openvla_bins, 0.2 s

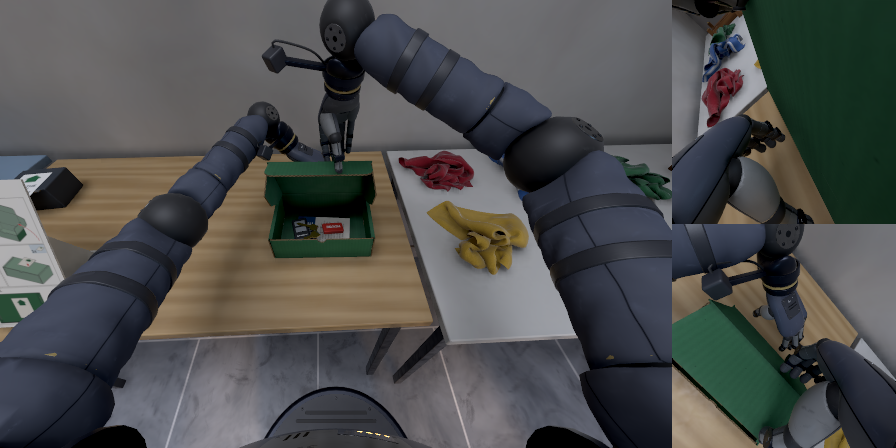R -4 -128 497, 9 89 44, -21 -42 88, 68, tips 15 5 124, 21 88 126, 4 89 125, -12 89 122, -27 91 109. L -64 -102 697, 0 66 75, -100 -2 2, 91, tips 15 6 124, 21 -100 126, 4 -100 125, -13 -101 121, -28 -99 105. Base. Head 0 49. Camera 1303, 0 -66 -75

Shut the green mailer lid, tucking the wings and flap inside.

128 129 128 127 127 128 181 128 128 128 128 128 128 128 128 128 128 128 128 128 128 128 128 128 128 128 128 128 242 128 128 128 128 128 128 128 128 128 128 128 128 128 128 128 128 128 128 128 128
